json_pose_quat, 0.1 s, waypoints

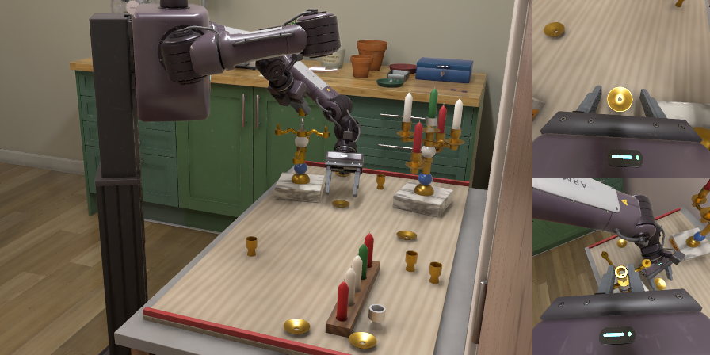R 426 130 283, 55 44 -71, 63 -78 0, 23. L 526 14 59, -25 -67 -70, -94 35 0, 70. Base. Camera 32 -1648 729, 15 93 -34, 99 -16 1
{"right": {"position": [0.426, 0.130, 0.283], "rotation": [0.127, -0.872, -0.308, -0.359], "gripper": 0.023}, "left": {"position": [0.526, 0.014, 0.059], "rotation": [0.315, 0.526, -0.759, 0.220], "gripper": 0.070}, "base": [0.000, 0.000, 0.000]}

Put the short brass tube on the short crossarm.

{"right": {"position": [0.426, 0.131, 0.278], "rotation": [0.130, -0.870, -0.308, -0.363], "gripper": 0.013}, "left": {"position": [0.526, 0.014, 0.057]}, "base": [0.000, 0.001, 0.000]}
